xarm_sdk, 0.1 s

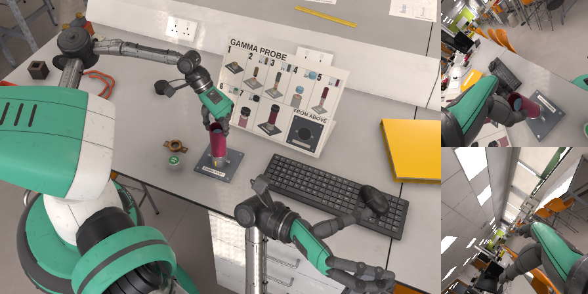R 390 -454 438, 83 -54 17, -56 -82 10, 96, tips 15 -12 123, 21 106 124, 4 106 125, -13 107 122, -28 104 102. L 444 105 170, 0 -1 -100, -25 97 -1, 27, tips 24 -18 124, 14 -75 125, 6 -45 63, -10 -43 56, -22 -42 51. Base. Camera 52 -539 1019, 33 53 -78, 83 -56 -4
right.set_servo_cartesian([389.9, -454.5, 438.1, 29.7, -78.5, 116.7])
right.set_gripper_position(850)
right.move_thumb(14.9, -12.0, 123.1)
right.move_index(21.1, 105.6, 124.2)
right.move_middle(3.9, 106.3, 125.3)
right.move_ring(-12.6, 106.7, 121.6)
right.move_little(-28.1, 104.4, 102.2)
left.set_servo_cartesian([444.4, 105.0, 170.5, -179.6, 0.0, -165.3])
left.set_gripper_position(239)
left.move_thumb(24.3, -18.1, 124.4)
left.move_index(14.0, -74.8, 125.4)
left.move_middle(6.3, -45.3, 62.8)
left.move_ring(-10.5, -42.8, 55.9)
left.move_little(-22.0, -42.1, 50.7)
base.move(0.0, 0.0, 0.0)

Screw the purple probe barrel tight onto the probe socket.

right.set_servo_cartesian([391.2, -454.0, 438.0, 29.9, -78.4, 116.5])
left.set_servo_cartesian([446.1, 106.0, 170.7, -179.5, -0.1, -168.0])
left.set_gripper_position(98)
left.move_thumb(9.8, -46.4, 116.5)
left.move_index(19.2, -44.7, 116.4)
left.move_middle(6.3, -45.4, 62.8)
left.move_ring(-10.7, -43.1, 55.8)
left.move_little(-21.6, -42.1, 50.6)
base.move(0.1, 0.1, 0.0)
